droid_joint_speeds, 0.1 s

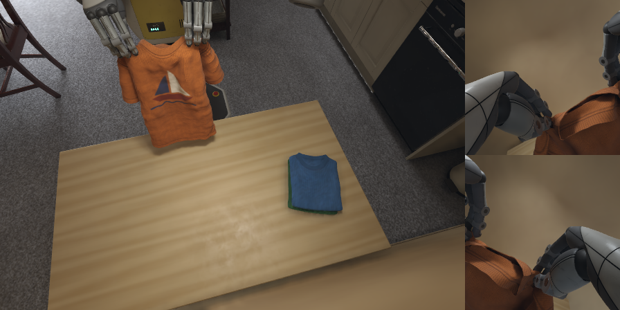R joints 148 66 -108 111 -96 56 -97, 561 -72 473, 40 17 -90, 91 0 41, 0, tips 18 45 133, 24 60 135, 7 62 135, -11 55 132. L joints 96 56 -45 132 62 -102 91, 562 72 478, 40 -17 -90, -92 -1 -40, 0, tips 18 -49 132, 25 -63 136, 7 -60 136, -12 -55 132. Torso joints 577. Base. Camera 1074 53 871, -44 10 -89, 22 98 0

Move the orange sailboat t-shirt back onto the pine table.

[0.01, -0.02, 0.00, 0.00, 0.00, 0.01, 0.01, 0.99, 0.000, 0.000, 0.000, 0.000, 0.000, 0.000, 0.000, 0.000, 0.000, 0.000, 0.000, 0.000, -0.01, 0.02, 0.01, 0.01, 0.01, 0.01, 0.00, 1.00, 0.000, 0.000, 0.000, 0.000, 0.000, 0.000, 0.000, 0.000, 0.000, 0.000, 0.000, 0.000, 0.000, -0.064, -0.206, 0.04]
